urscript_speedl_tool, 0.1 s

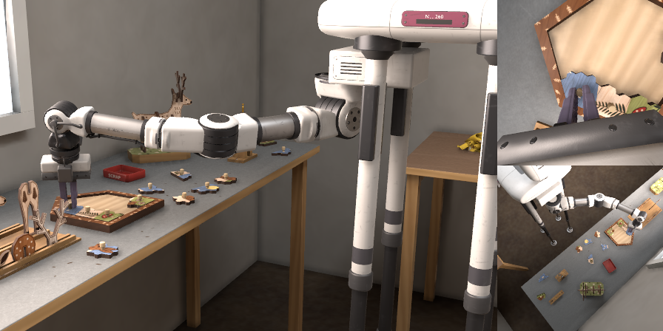R -436 494 1517, -3 98 18, 99 0 17, 10. Base. Camera 1385, 0 25 97, 100 -1 0

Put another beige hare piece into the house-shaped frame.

speedl(in_tool([0.000, 0.000, 0.000, 0.00, 0.00, 0.00]), a=5)
rq_move(185)
set_base([0.000, 0.000, 0.00])
